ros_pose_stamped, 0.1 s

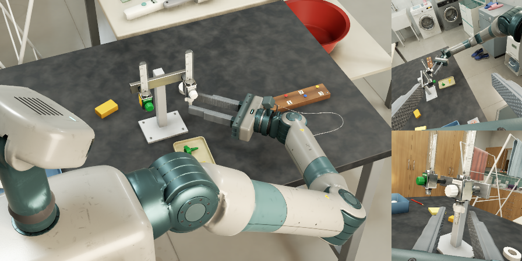R 565 -503 139, 73 69 1, 69 -73 -1, 41. L 468 59 584, -21 -83 -52, -95 31 -11, 128. Camera -565 27 1329, 63 -29 -72, -43 -90 -1
right_pose: {position: {x: 0.5647, y: -0.5032, z: 0.1392}, orientation: {x: -0.654, y: -0.258, z: -0.660, w: 0.265}}
right_gripper: {position: 0.0414}
left_pose: {position: {x: 0.4677, y: 0.0593, z: 0.5839}, orientation: {x: 0.491, y: -0.719, z: 0.326, w: 0.369}}
left_gripper: {position: 0.1280}

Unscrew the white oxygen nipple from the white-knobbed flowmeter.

right_pose: {position: {x: 0.5753, y: -0.4940, z: 0.1412}, orientation: {x: -0.614, y: -0.346, z: -0.619, w: 0.347}}
left_pose: {position: {x: 0.4675, y: 0.0596, z: 0.5840}, orientation: {x: 0.490, y: -0.719, z: 0.327, w: 0.369}}
